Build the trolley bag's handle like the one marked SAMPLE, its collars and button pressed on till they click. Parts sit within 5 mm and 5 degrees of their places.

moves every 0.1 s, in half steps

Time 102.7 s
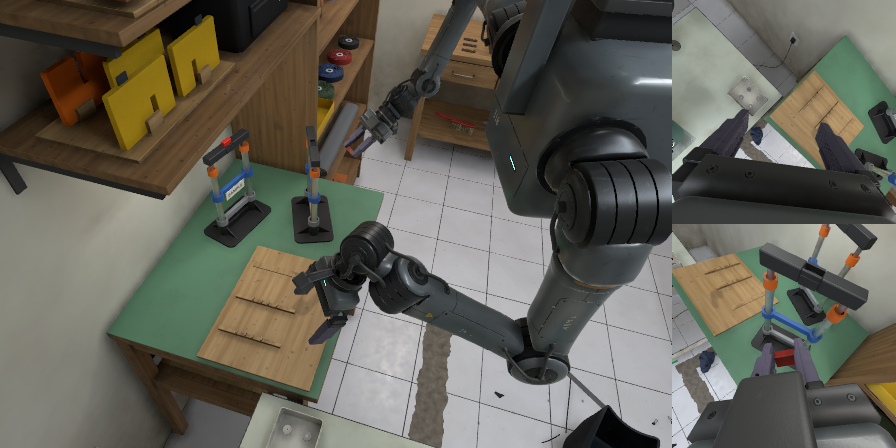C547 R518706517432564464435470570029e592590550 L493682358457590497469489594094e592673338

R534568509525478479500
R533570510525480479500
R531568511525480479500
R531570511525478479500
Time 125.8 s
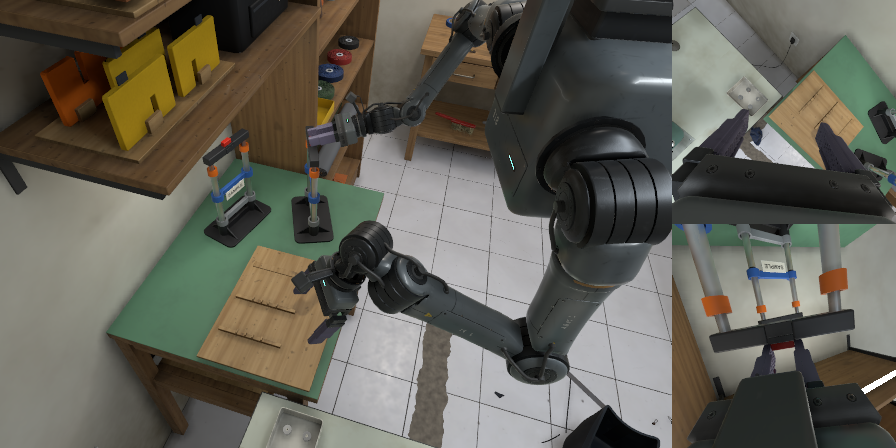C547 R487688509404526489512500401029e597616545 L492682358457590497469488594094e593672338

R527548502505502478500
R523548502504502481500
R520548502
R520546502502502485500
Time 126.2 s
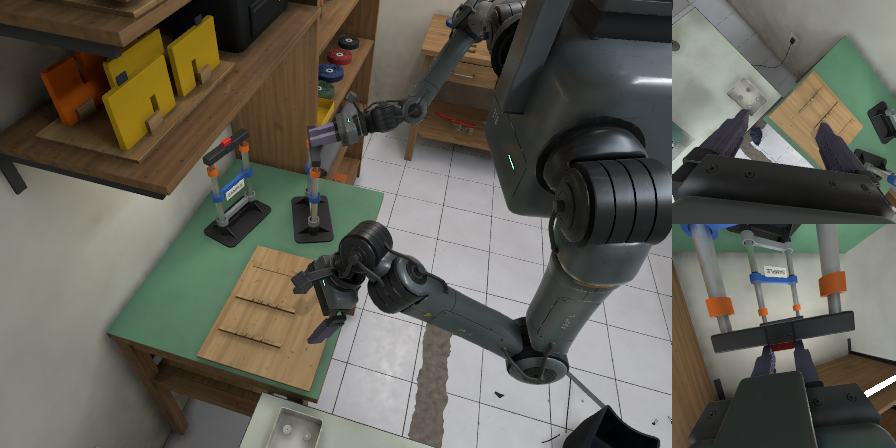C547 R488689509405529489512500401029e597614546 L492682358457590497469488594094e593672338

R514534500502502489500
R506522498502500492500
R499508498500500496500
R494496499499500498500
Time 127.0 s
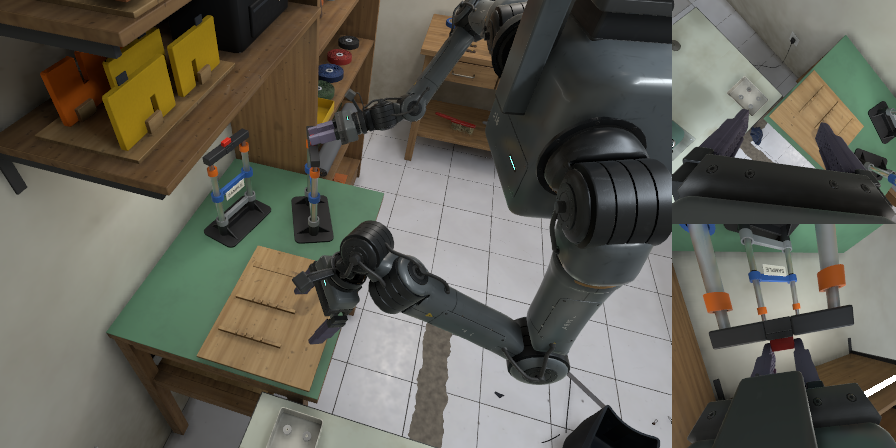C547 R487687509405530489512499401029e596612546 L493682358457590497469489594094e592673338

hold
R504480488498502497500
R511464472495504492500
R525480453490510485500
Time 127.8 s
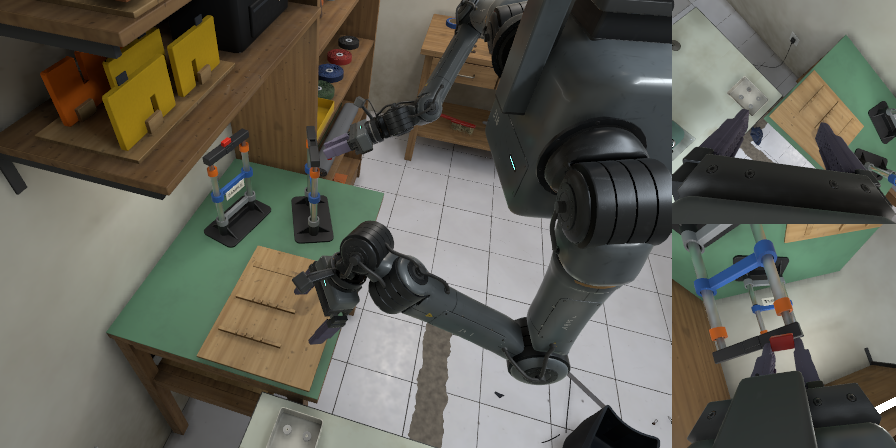C547 R501691495414551499492484402029e597611547 L493682358457590497469489594094e592673338

R547570492484522475500
R542570499482522476500
R540568503483522477500
R538566504483524477500
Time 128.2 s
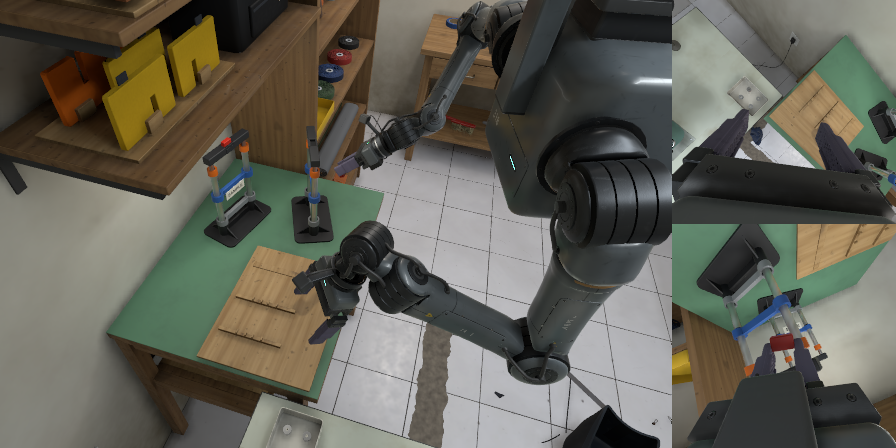C547 R510707495425566505471474408029e600617544 L493682358457590497469489594094e592673338

R536564508483524477500
R533564510483524477500
R531562511482524479500
R528560511482524479500
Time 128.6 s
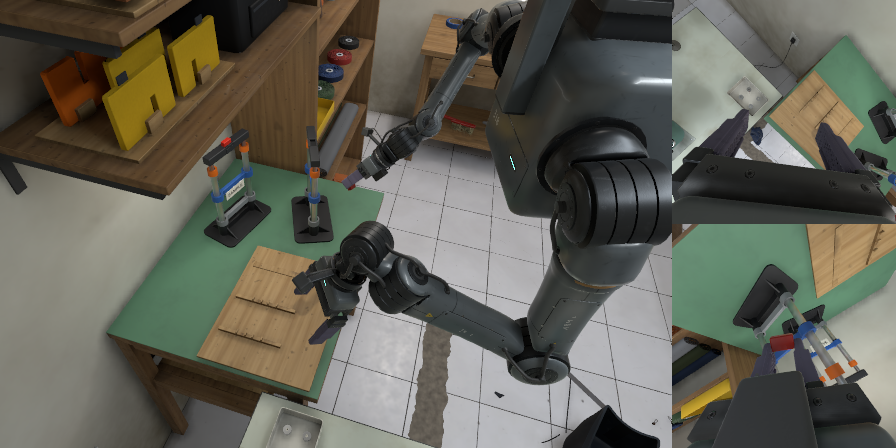C547 R517721497438578508450469419029e600621543 L493682358457590497469489594094e592673338

R527558513482524479500
R527558513481524477500
R526558514481524477500
R524556515482524479500
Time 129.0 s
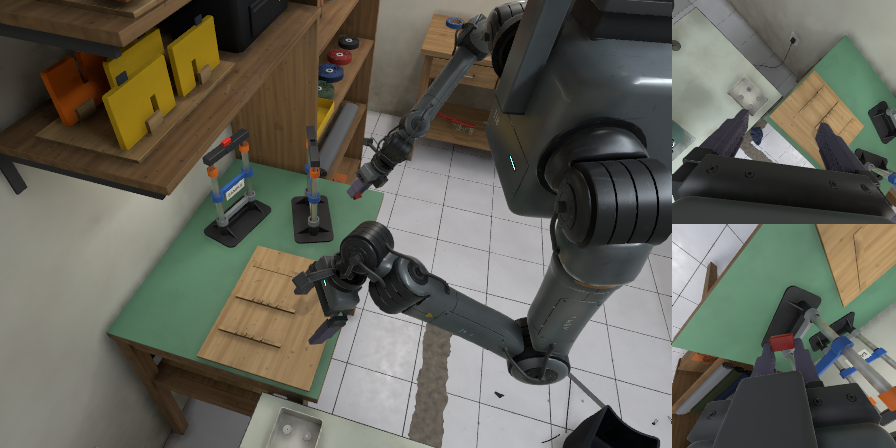C547 R523734501453588506431468435029e600624541 L493682358457590497469489594094e592673338

R521556515480524480500
R521556515480524480500
R520554516482524479500
R518552517481524477500
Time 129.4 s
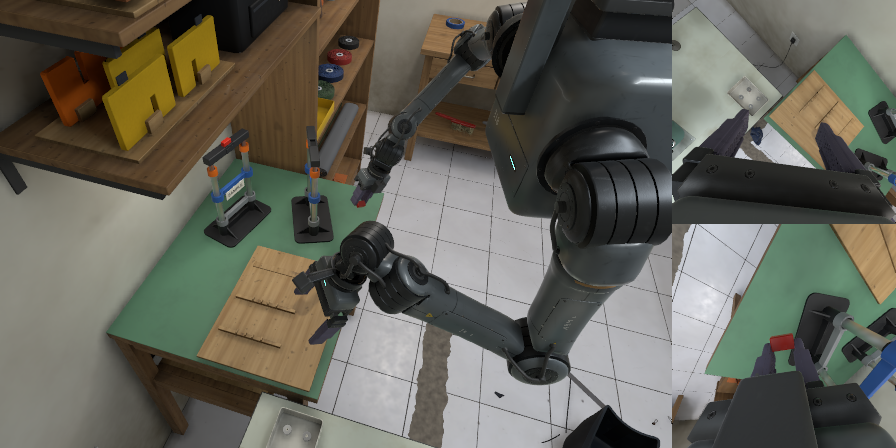C547 R528746504469595500416472454029e599630538 L493682358457590497469489594094e592673338

R515552516479522478500
R512550519479522478500
R513550520481522477500
R510550522482522479500
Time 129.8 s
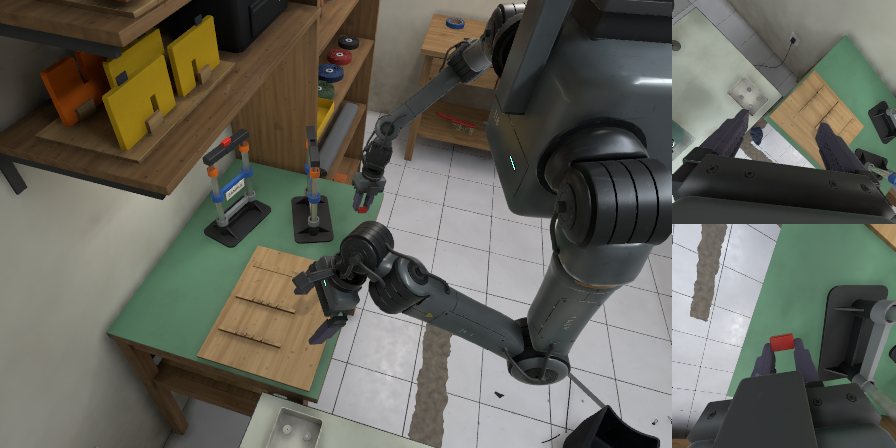C547 R530758509484598489405482473029e595637534 L493682358457590497469489594094e592673338

R508548521482520479500
R507546522481520477500
R503544524481520477500
R503536519483516480500
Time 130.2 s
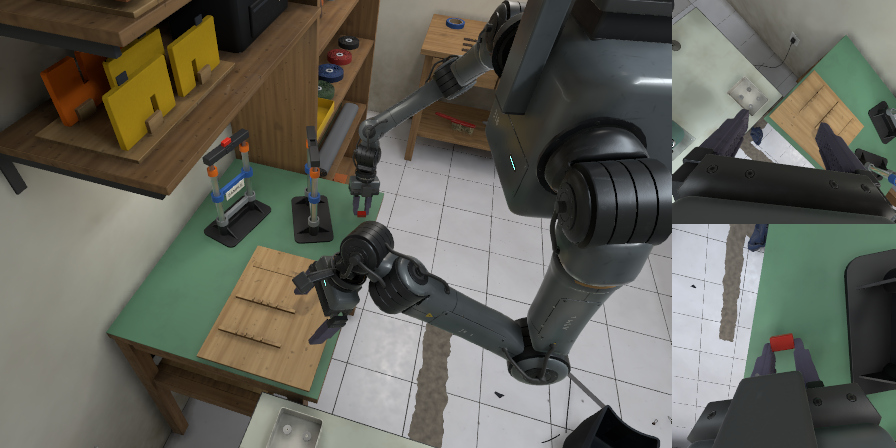C547 R532768513498597475401495490029e586646527 L493682358457590497469489594094e592673338

R502528515488512484500
R501524509495506492500
R499520503499502498500
R503514501
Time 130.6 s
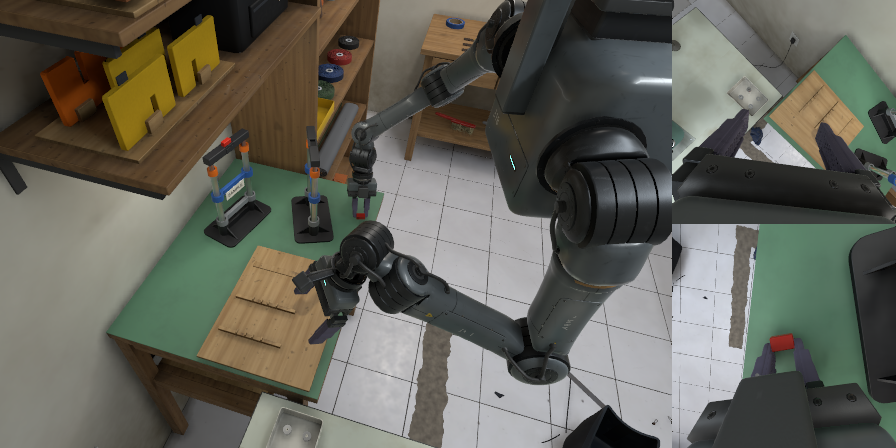C547 R532771515502595470400500494029e577650521 L493682358457590497469489594094e592672338

R501514502500500500517
hold
hold
hold
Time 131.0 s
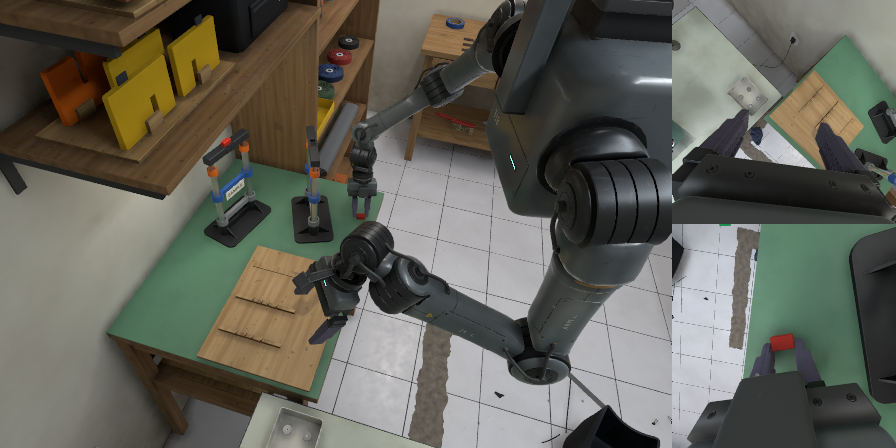C547 R533771515503595469400501494038e577650521 L493682358457590497469489594094e593672338

R500516500
hold
R487514499504500500500
R488508493517500501500
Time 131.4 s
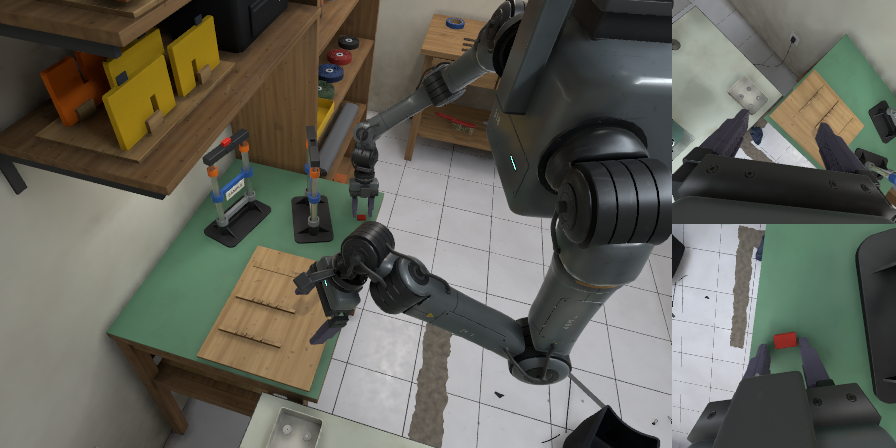C547 R533771515503596472400501493044e578649522 L493682358458591497469489594094e593672338

R488502489530500502500
R491496482533500503500
R501492483534500502500
R503492486534500502500
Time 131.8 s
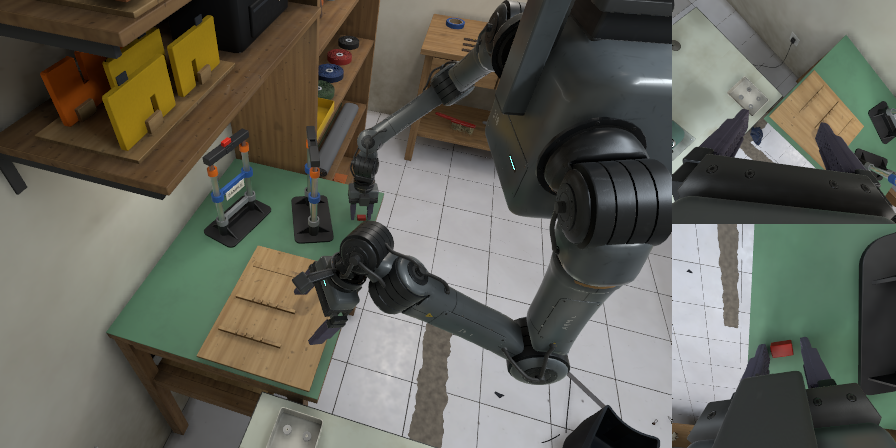C547 R532771511501600497400501494046e585649524 L493682358457590497469489594094e592673338

R500494486533500503500
R500498486533500503500
R501498487533500503500
R501498487527500502500
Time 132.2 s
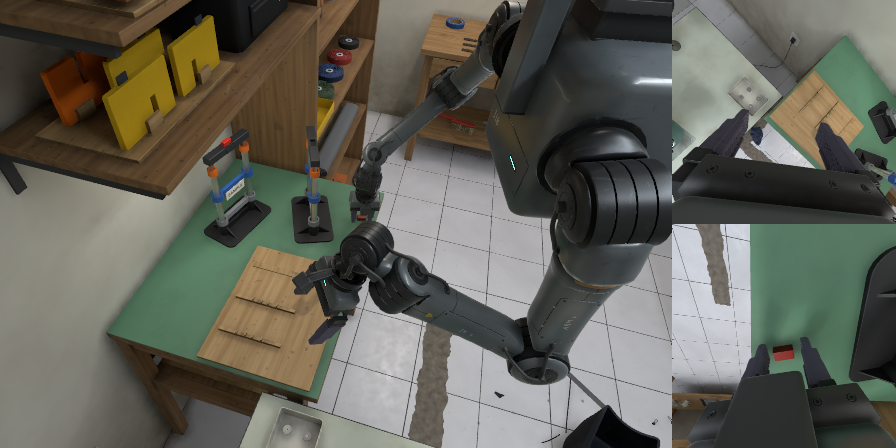C547 R532770508499598521400500494046e586651522 L493682358457590497469489594094e592673338

R502498492520500502500
R500500496510500501500
R499500498504500500500
R498500501503500501500
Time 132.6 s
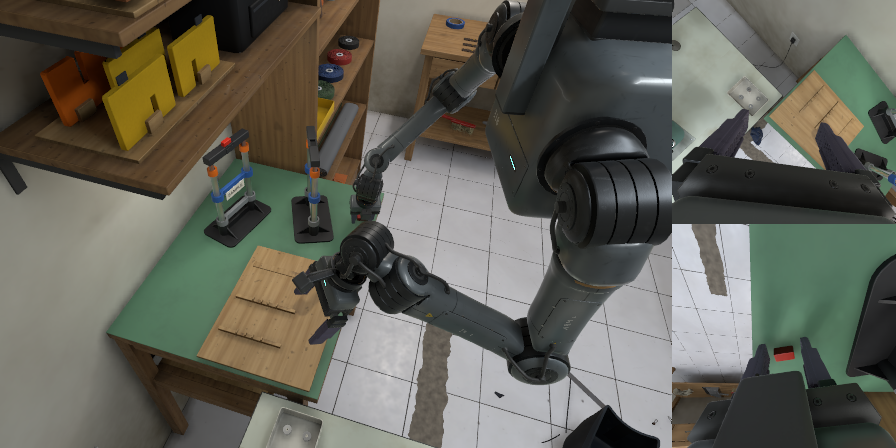C547 R532770508498596529400500494046e586652520 L493682358457590497469489594094e592673338

hold
hold
R503506501500500500503
R506512501500502500460
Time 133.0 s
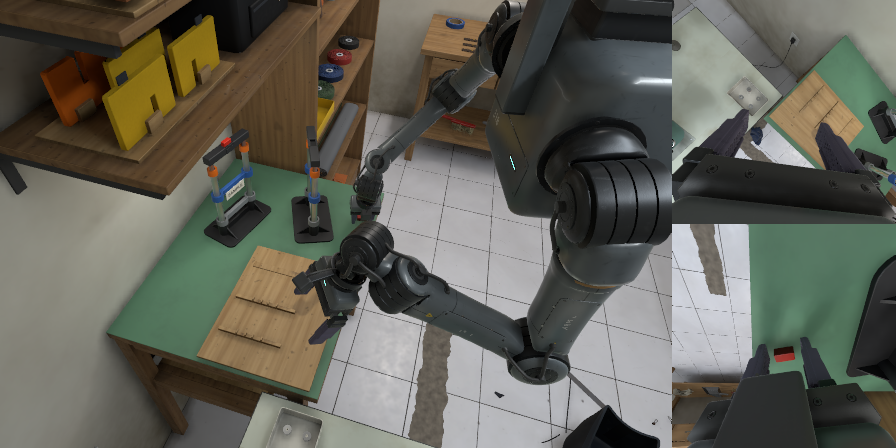C547 R532771508498596529400500494046e586652520 L493682358457590497469489594094e592673338

R506510501500502500460
R503502501502500499460
R500500500500500500460
R499500498500500500460
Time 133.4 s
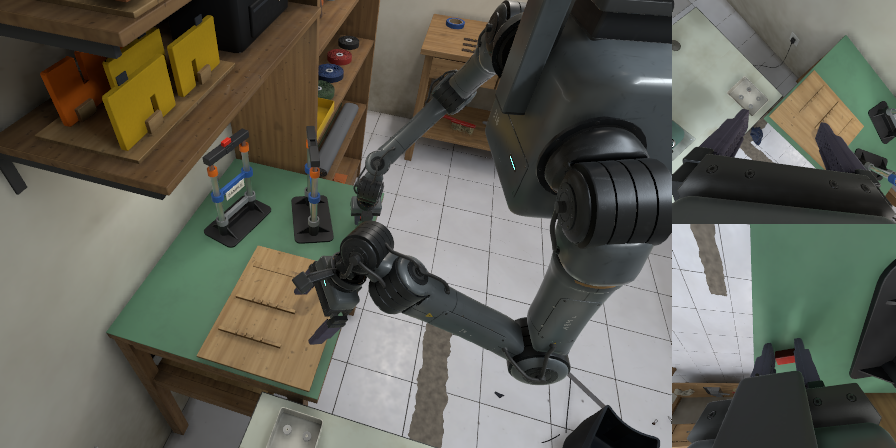C547 R533771508499596529400500495029e586653519 L493682358457590497469489594094e592673338

R500500500500500500470
R498496501
R498472501497504502500
R497446499493508504500
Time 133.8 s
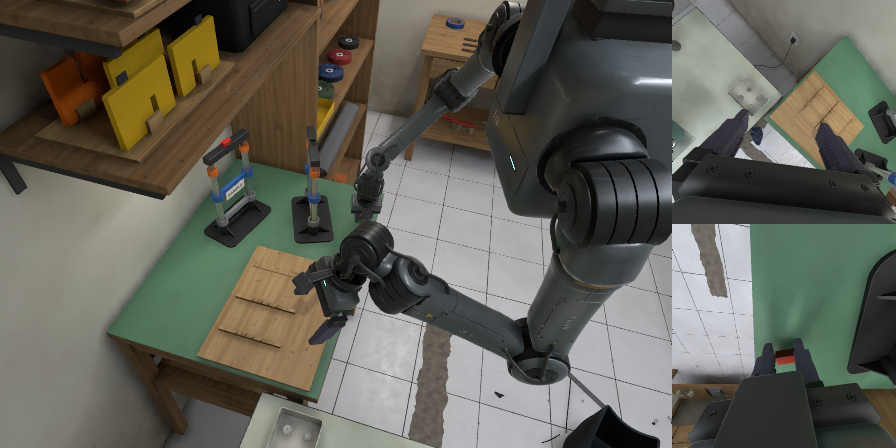C547 R533767507498596528400499497029e587652521 L493682358457590497469489594094e592673338

R492434498488516510500
R485434498481522515500
R482434497476524515500
R477434498476524515500
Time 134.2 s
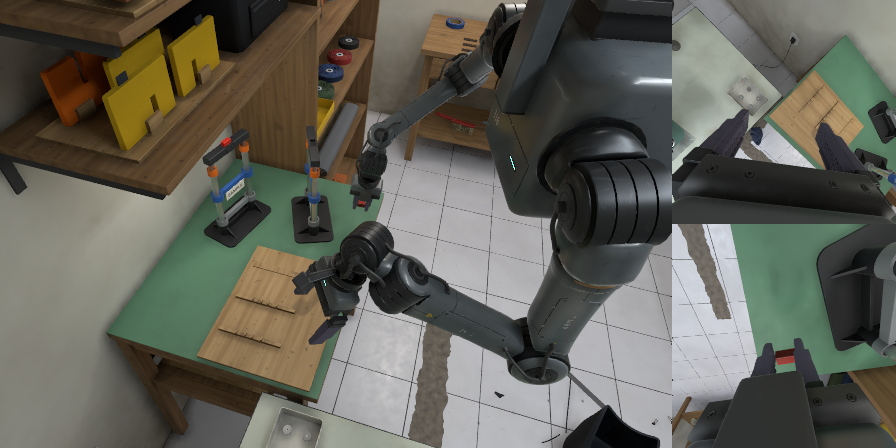C547 R529752507491599514402489514029e594644528 L493682358457590497469488594094e592673338

R477436498477526517500
R475436497477526517500
R475436497477524517500
R473434498477524517500
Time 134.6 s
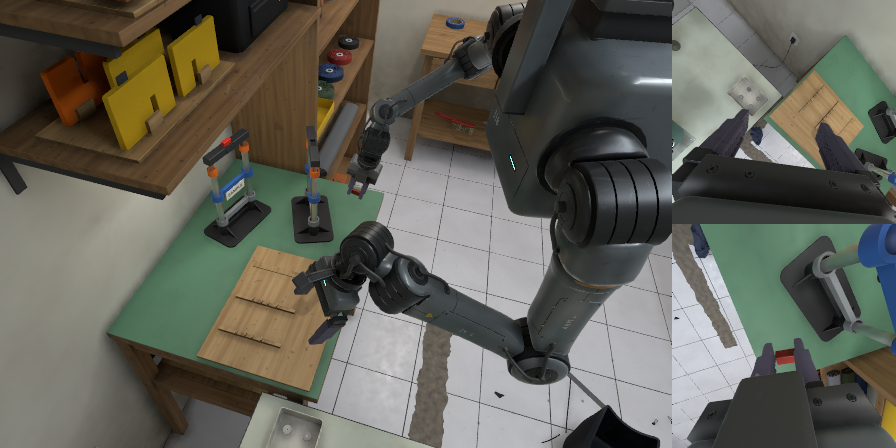C547 R524737506480598500408481535029e599635535 L493682358457590497469488594094e592673338

R473434498476524518500
R471434499476526518500
R472434501476526515500
R471434502477524517500
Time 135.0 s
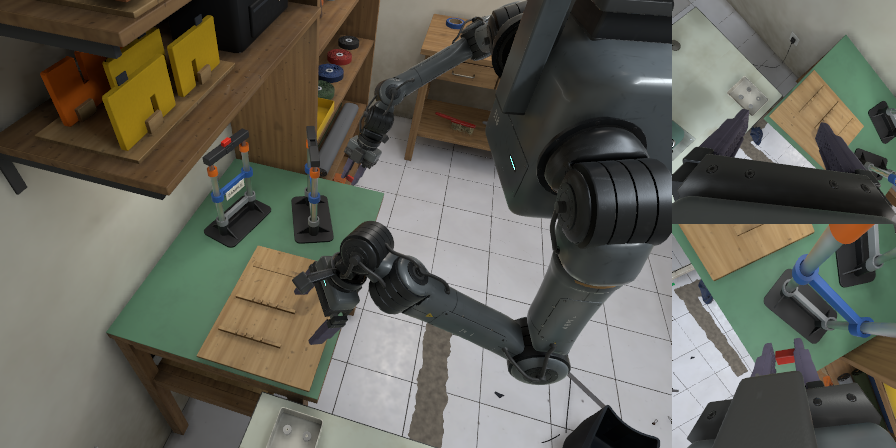C547 R517722506466593488420478556029e602624541 L493682358457590497469489594094e592673338

R469434500477524517500
R469434500477524517500
R468434502477526517500e520464509
R468434502477526517500e529480501
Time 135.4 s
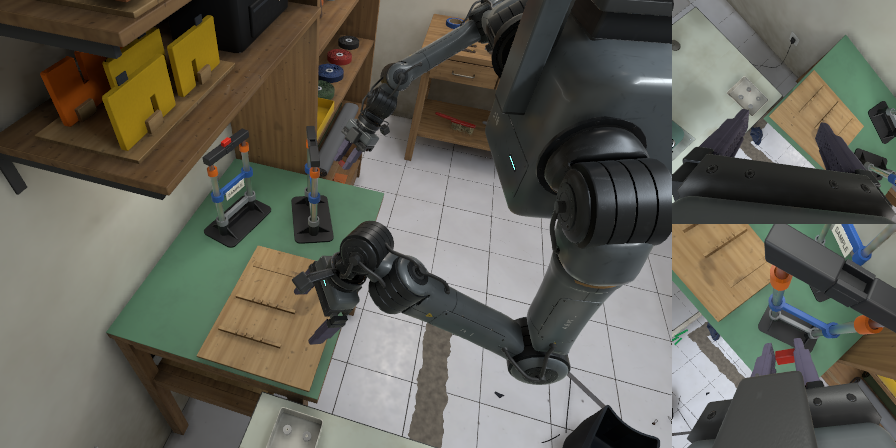C547 R510707506452585480436481574029e606613545 L493682358457590497469488594094e592673338

R468436502477524517500
R469436503477524517500
R466434503477526517500
R464434504477526517500
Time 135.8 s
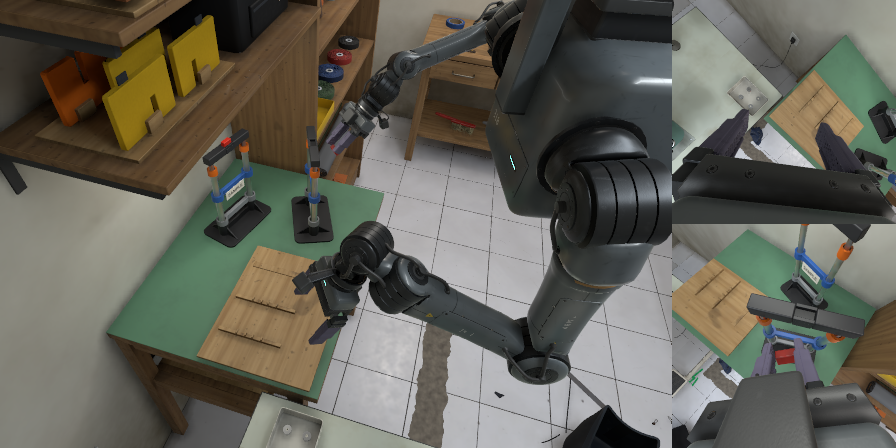C547 R503693507437575477454488588029e614614542 L493682358457590497469489594094e592673338

R463434505477524517500
R463436505477524517500e524520485
R458440505479526518500e512522485
R455448507479526518500
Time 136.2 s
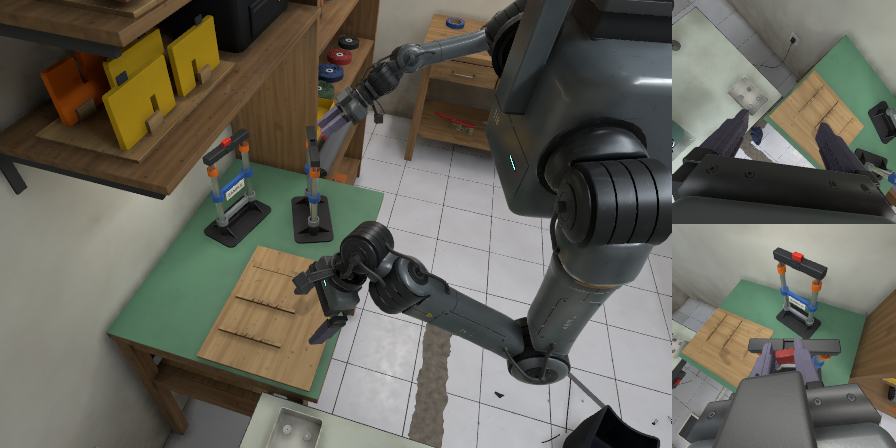C547 R494679508424562479473499596029e619619539 L493682358457590497469489594094e592673338

R458478505481522515500
R467512504484518512500
R481524503488514510500
R494524502490510506500
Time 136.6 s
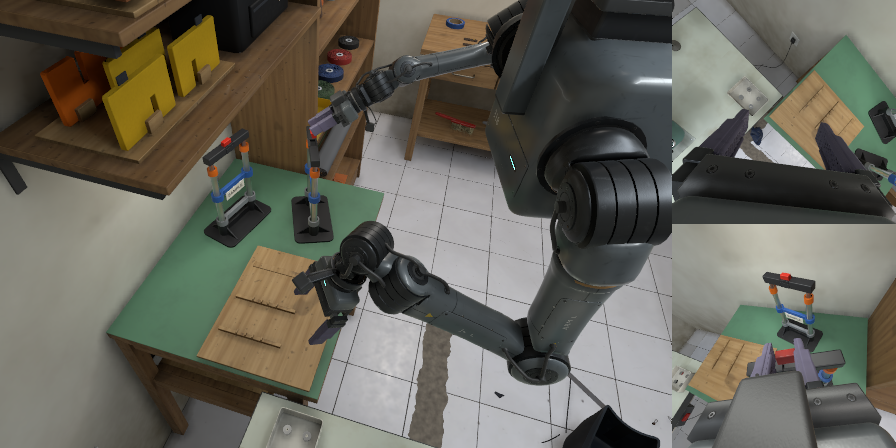C547 R488680509417553482485509598029e619627535 L493682358457590497469489594094e592672338

R499518503493508504500
R500510500
R500506500498502501500
hold
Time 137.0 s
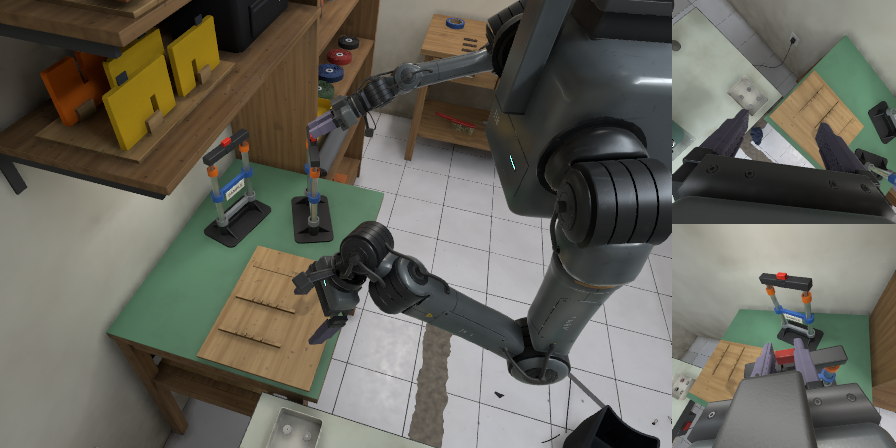C547 R488683509415551484488511599029e620631532 L493682358457590497469489594094e592672338

hold
hold
R500506500
R500514500
R500514500499502503500
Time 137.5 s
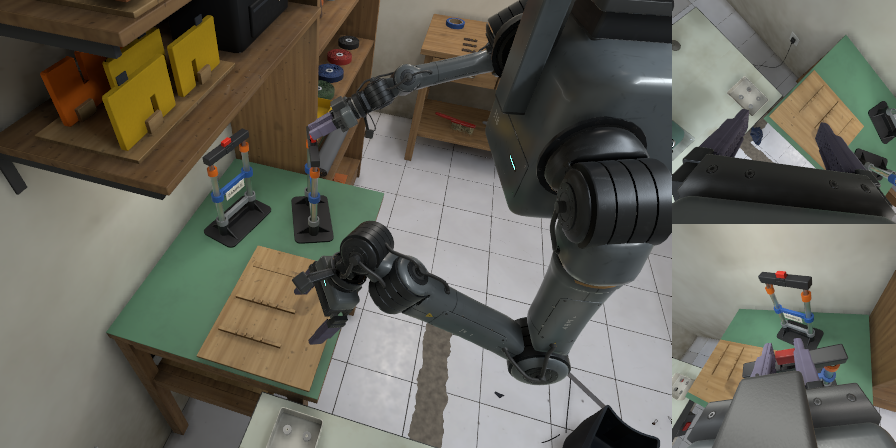C547 R488684509415551484488511599029e620632532 L493682358457590497469489594094e592672338

R500512500
R498508504500500500500
R493502507501500502500
R498502504505500511500
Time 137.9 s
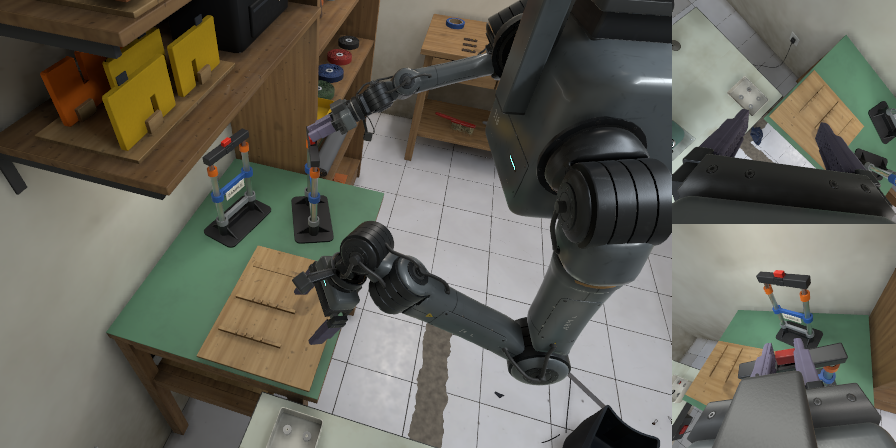C547 R487686510414549484488511599029e620633531 L493682358457590497469489594094e592672338

R504504500509502525500
R510504496510502531500
R508502497509502530500
R506504498506502520500
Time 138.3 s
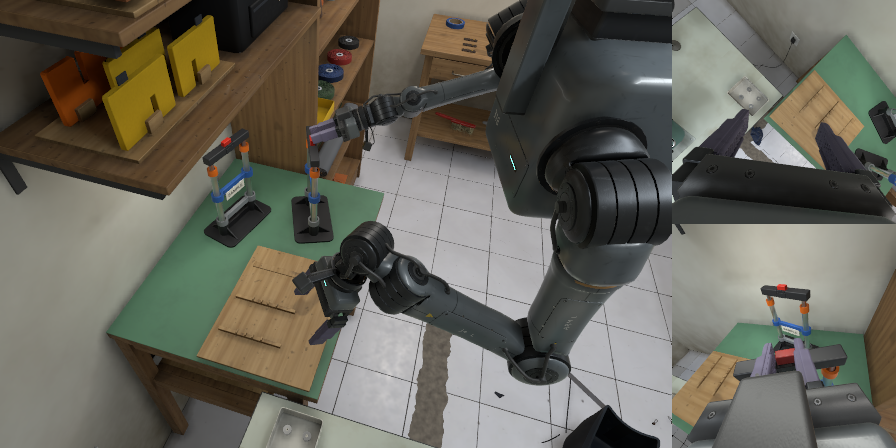C547 R489687510406532488488502599029e626640523 L493682358457590497469489594094e592672338

R503504498
R502504499
R500506500
R503512501e498498504
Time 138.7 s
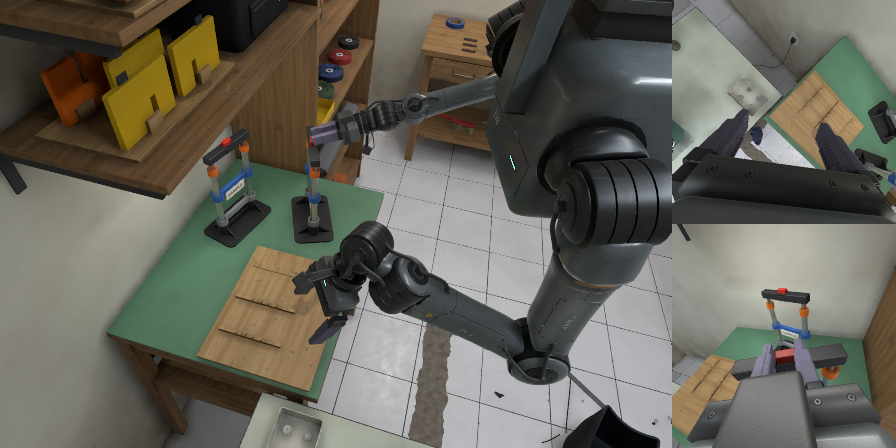C547 R489687509405528489488500599029e627641521 L493682358457590497469489594094e592672338

R507518500
R510524501
R510530501
R509530499
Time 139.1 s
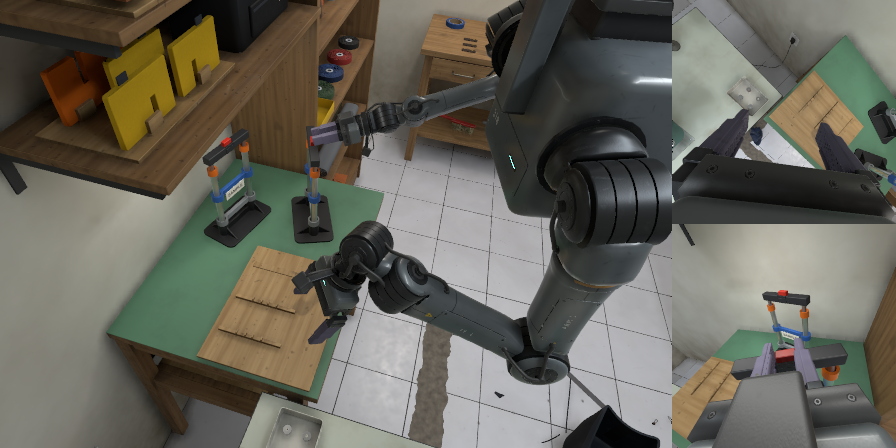C547 R489688509404525488488500599029e627642520 L492682358457590497469488594094e593672338

hold
hold
R512536500501500483500
R517542501502502477500
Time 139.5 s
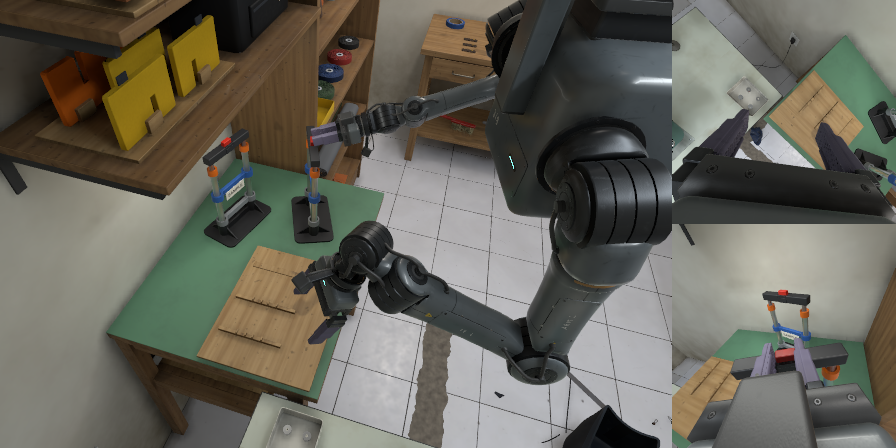C547 R489688509404527488488500599030e627641521 L492682358457590497469489594094e593672338

R517544501500502478500
R517544501500502481500
R516546499
R514544500
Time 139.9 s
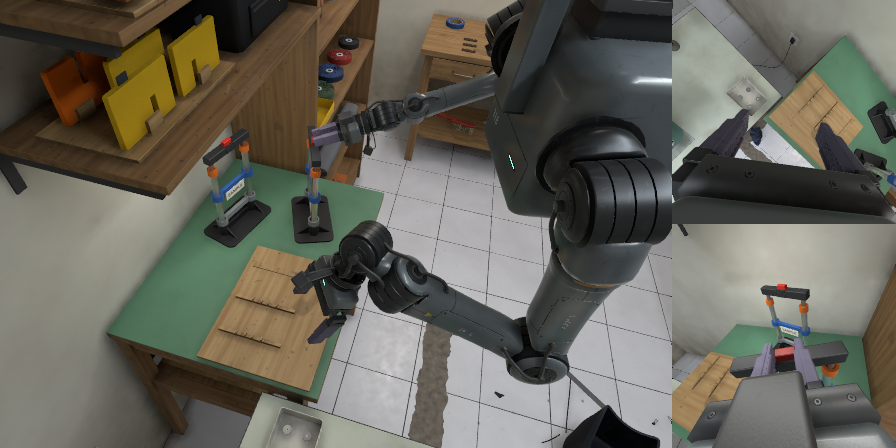C547 R490689510405530488488500599029e627640522 L492682358457590497469488594094e593672338

R509532499501500490500
R503520498501500494500
R499508498499500498500
R494496499499500503500
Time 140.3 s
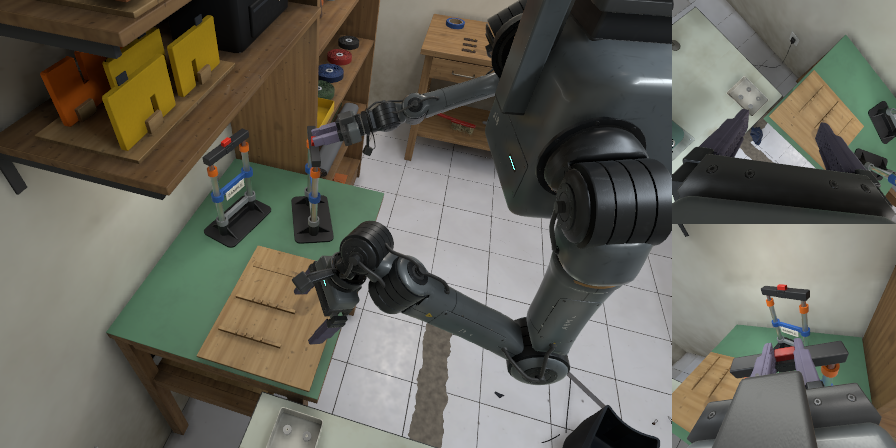C547 R490689509405530488488500599029e627641522 L493682358457590497469489594094e592673338

R494492499
R496488500
R498490501
hold
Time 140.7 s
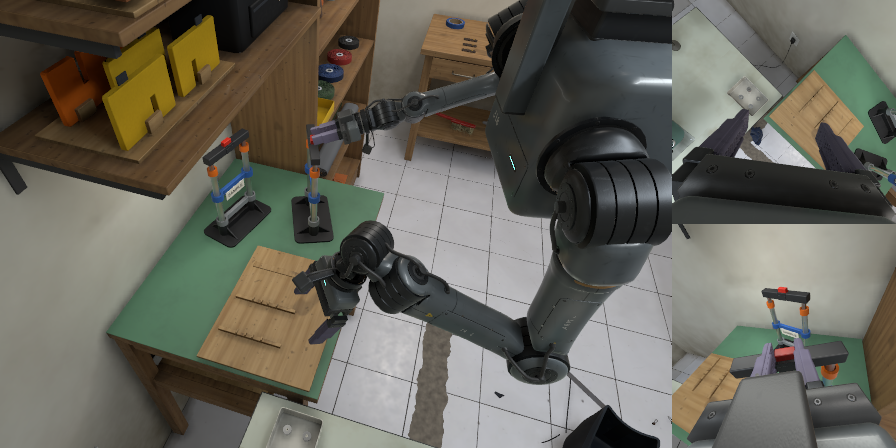C547 R489687509405530488488500599029e626640522 L493682358457590497469489594094e592673338

hold
hold
R498504501
R500510500498500501515
hold
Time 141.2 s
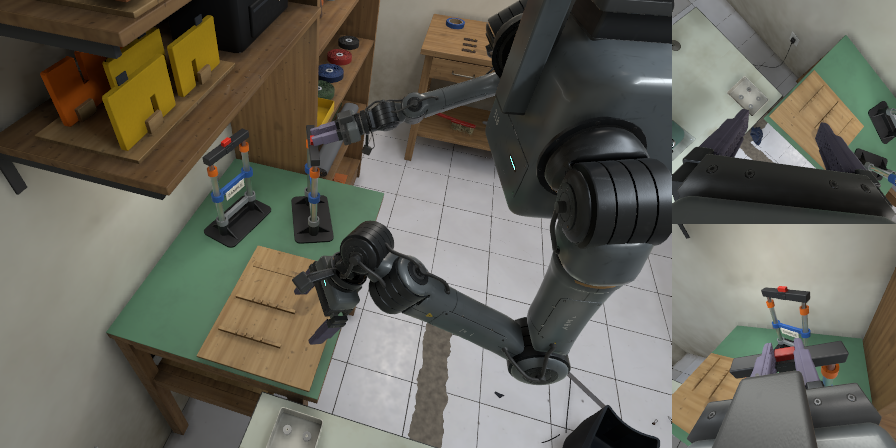C547 R489688509405530488488500599029e626641522 L493682358457590497469489594094e592673338

R499502498501500502500
hold
hold
hold
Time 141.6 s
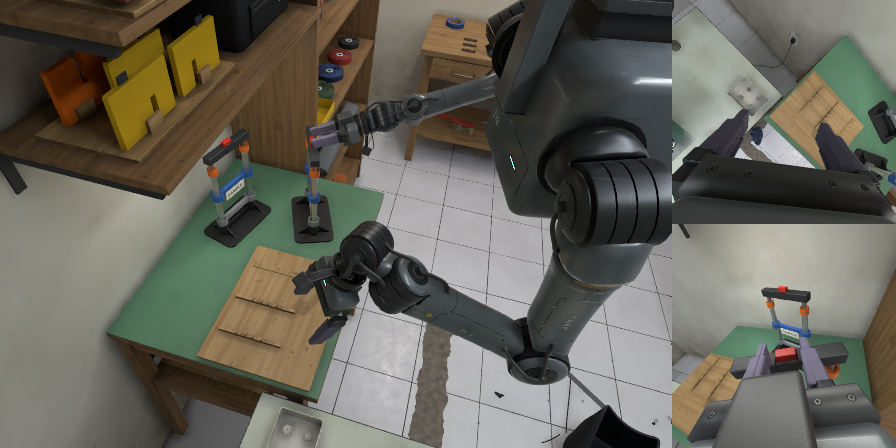C547 R489688509405529488488500599044e626641521 L493682358457590497469489594094e592673338

R506500501500500500516
R525494503
R549484509
R554472529
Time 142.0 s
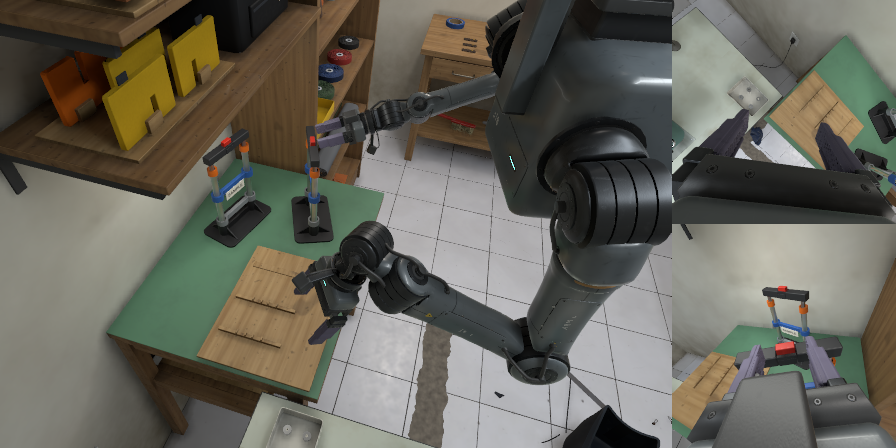C547 R495687510405529488488500599060e631638521 L492682358457590497469489594094e592673338

R543462546
R526460552
R514466548
R505476535
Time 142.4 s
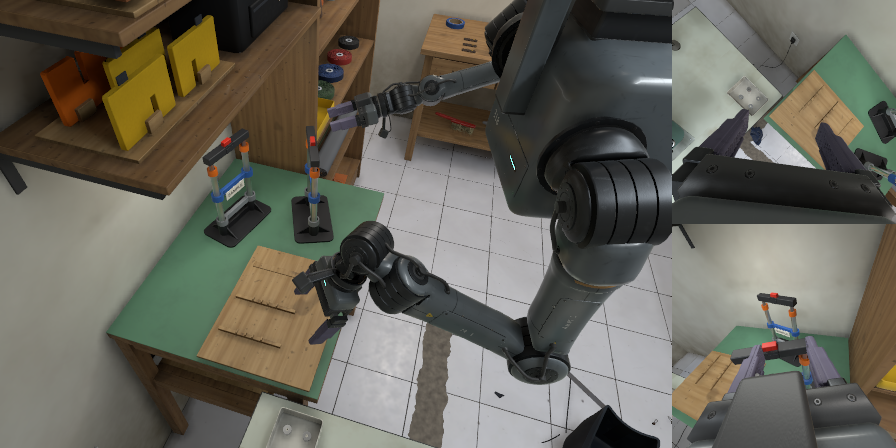C547 R502679521405529488488500599060e637628524 L493682358457590497469488594094e593673338

R503486519e501484509
R501494509
hold
hold
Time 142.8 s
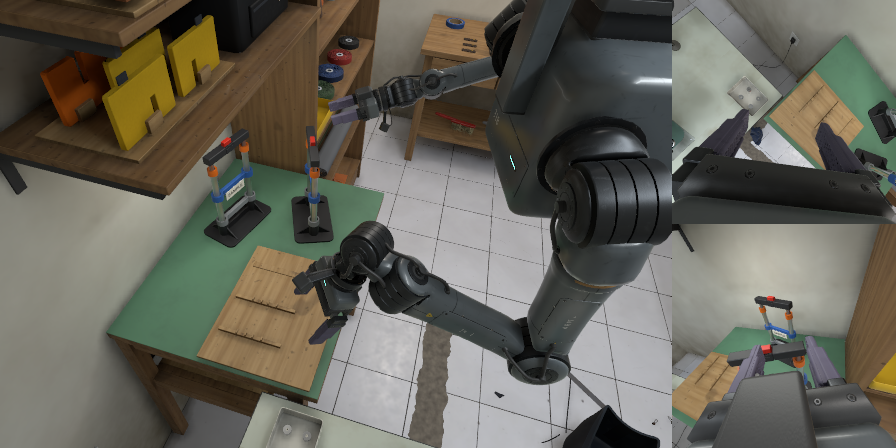C547 R502677524405529488488500599060e638625526 L493682358457590497469489594094e592672338

hold
hold
hold
hold
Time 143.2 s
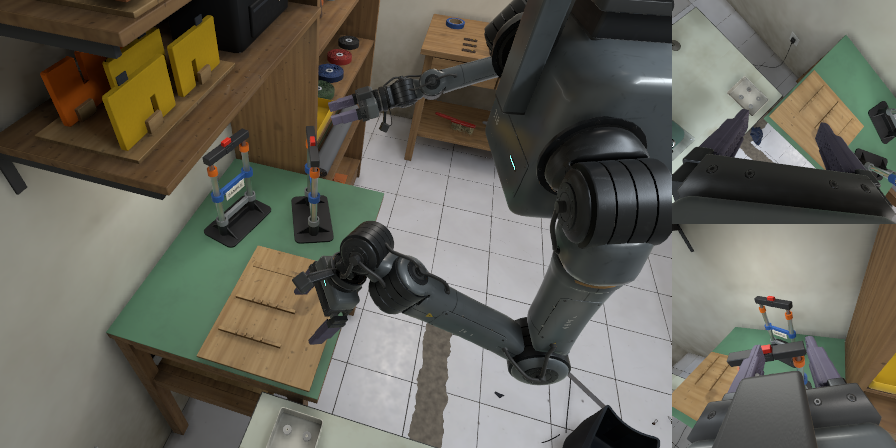C547 R502677523405529488488500599060e638626526 L493682358457590497469489594094e592672338

hold
hold
hold
hold
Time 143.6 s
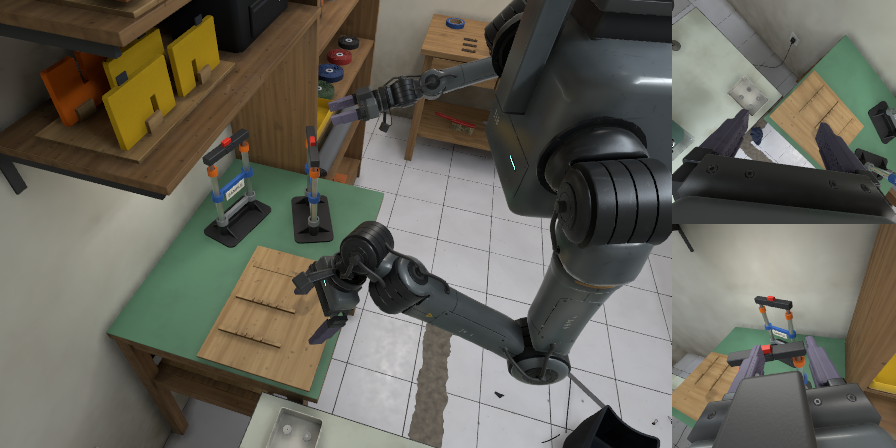C547 R502677523405529488488500599060e638626526 L493682358457590497469489594094e592672338

done
